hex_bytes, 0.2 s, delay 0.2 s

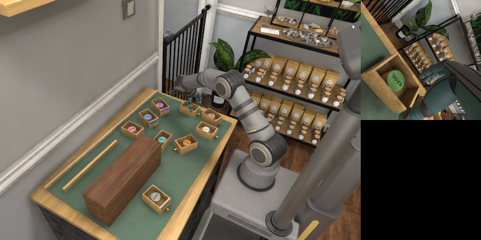R 136 873 1068, 22 97 -13, 50 0 87, 70, tips 13 -3 105, 17 80 105, 4 80 105. Base. Camera 939, 5 68 74, 100 -7 0

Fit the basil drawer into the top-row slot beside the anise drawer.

80E80582F800800800210800800800800800800800800800800800800
